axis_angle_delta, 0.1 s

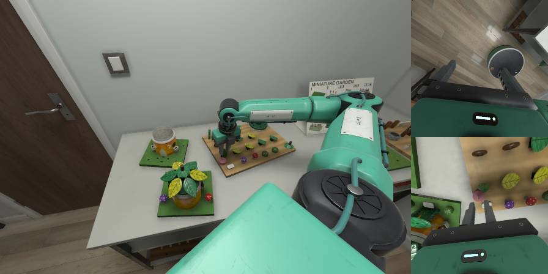R 430 -402 98, 0 0 -100, -25 -97 0, 22. L 359 502 314, 0 0 -100, 0 -100 0, 110. Base. Head -38 42. Camera 118 -51 600, 58 -46 -67, -61 -79 0

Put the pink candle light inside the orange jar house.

right position: 0.0 0.3 -1.8; rotation: 0.89 -0.45 0.02 0.4
left position: 0.0 0.0 0.0
base: 0.0 0.0 0.0
